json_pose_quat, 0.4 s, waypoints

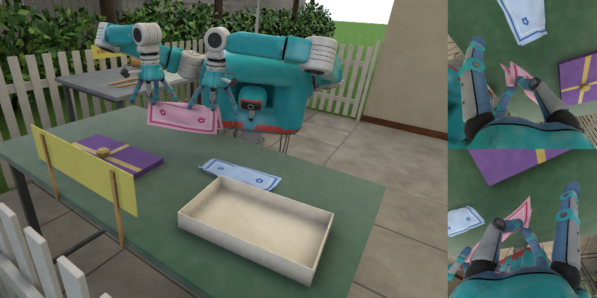R 340 -314 980, 0 4 -100, -100 -8 0, 0, tips 0 -8 121, 81 0 120, 0 4 119, -75 0 121. L 359 -105 981, 1 -4 -100, 100 9 1, 0, tips 0 -7 119, 75 0 122, 0 -20 120, -76 0 122. Base. Camera 1236 92 1284, -88 -16 -44, -20 98 5
{"right": {"position": [0.340, -0.314, 0.980], "rotation": [0.015, -0.736, 0.677, 0.016], "gripper": 0.000, "thumb": [0.000, -0.008, 0.121], "index": [0.081, 0.000, 0.120], "middle": [0.000, 0.004, 0.119], "ring": [-0.075, 0.000, 0.121]}, "left": {"position": [0.359, -0.105, 0.981], "rotation": [0.017, 0.673, 0.740, -0.010], "gripper": 0.000, "thumb": [0.000, -0.007, 0.119], "index": [0.075, 0.000, 0.122], "middle": [0.000, -0.020, 0.120], "ring": [-0.076, 0.000, 0.122]}, "base": [0.000, 0.000, 0.000]}

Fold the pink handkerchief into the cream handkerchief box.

{"right": {"position": [0.372, -0.245, 0.980], "rotation": [0.026, -0.717, 0.696, -0.001], "thumb": [0.000, 0.001, 0.116], "index": [0.085, 0.000, 0.117], "middle": [0.000, -0.007, 0.112], "ring": [-0.075, 0.000, 0.122]}, "left": {"position": [0.403, -0.038, 0.982], "rotation": [0.032, 0.693, 0.720, -0.003], "thumb": [0.000, -0.014, 0.114], "index": [0.076, 0.000, 0.122], "middle": [0.000, -0.009, 0.116]}, "base": [0.000, 0.000, -0.002]}
